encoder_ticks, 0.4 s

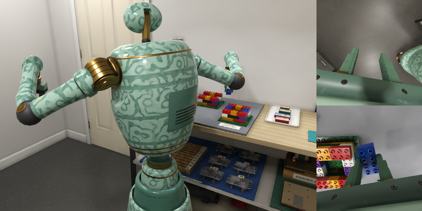R joints -51 37 86 97 116 -135 64, 33 -686 113, 0 -3 -100, -90 -44 2, 30. L joints 51 48 -22 106 111 -141 41, 519 356 167, 26 0 -97, -64 -74 -17, 45. Torso joints 308. Base. Camera -722 719 571, 67 -66 -35, -70 -71 -1
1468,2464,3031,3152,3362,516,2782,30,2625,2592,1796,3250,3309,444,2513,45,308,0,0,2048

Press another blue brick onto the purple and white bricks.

1447,2444,2981,3309,3396,539,3038,1,2626,2593,1796,3251,3310,444,2514,45,307,0,0,2048
